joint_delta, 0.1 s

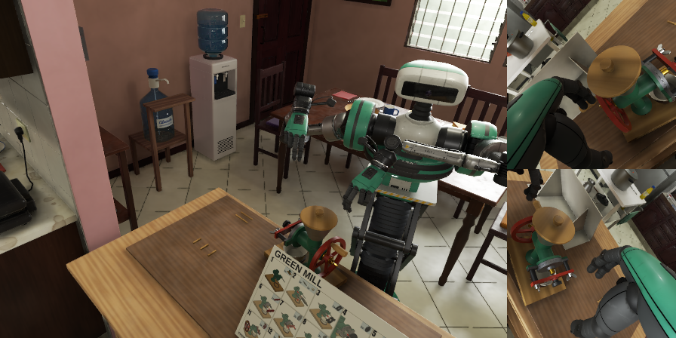R joints -22 60 76 140 95 -106 15, 257 -369 402, 0 0 -100, 98 18 0, 70, tips 14 4 125, 24 89 125, 6 89 125, -10 40 66, -21 39 60. L joints 108 14 -91 115 70 -76 76, 357 -127 321, 0 0 -100, -87 49 0, 70, tips 15 -4 124, 24 -89 125, 6 -89 125, -10 -40 66, -21 -39 59. Torso joints 347. Base. Camera 1381 -63 1026, -78 -34 -52, -41 91 4

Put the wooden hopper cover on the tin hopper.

done
